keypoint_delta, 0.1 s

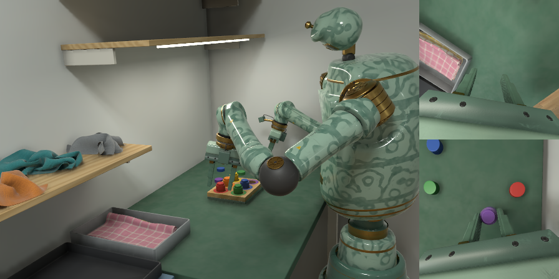R 238 522 1810, -34 94 9, 26 0 97, 33. L 8 428 1180, -21 98 2, 97 21 -12, 51. Base. Camera 579, -1 24 97, 100 5 0

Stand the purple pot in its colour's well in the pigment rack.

R472495476501499502496500491 L500500500 B500500500
